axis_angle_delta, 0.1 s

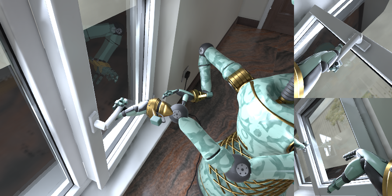R 318 -259 453, 80 57 -19, 60 -70 38, 81, tips 13 -10 103, 18 89 104, 3 90 105. L 591 -123 667, 70 -49 52, -44 28 85, 0, tips 53 -84 61, 19 -41 62, 4 -41 57. Camera 621 327 1065, -22 -71 -67, -97 25 4

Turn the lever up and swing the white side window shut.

right position: 0.0 -0.1 0.0; rotation: -0.72 -0.69 0.01 0.1
left position: 1.5 -1.3 0.1; rotation: 0.34 -0.09 -0.94 4.2; thumb: 0.0 0.4 0.5; index: 0.0 0.1 -0.5; middle: 0.0 -0.1 -0.5
